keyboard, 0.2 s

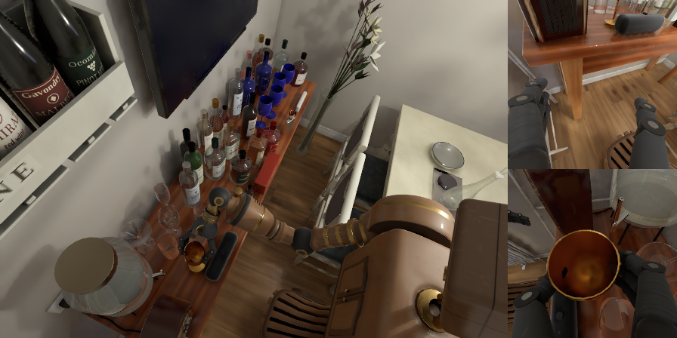R -92 1013 243, -34 68 -65, -89 0 46, 66, tips 0 -49 145, 23 32 146, 0 35 146, -23 37 147. L 95 1154 -88, -54 51 67, 77 -4 64, 126, tips 0 76 145, 23 -74 147, 0 -74 147, -23 -74 147. Camera 2006, 11 85 52, 99 -12 0

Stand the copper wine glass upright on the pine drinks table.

R> r1 s1 x15
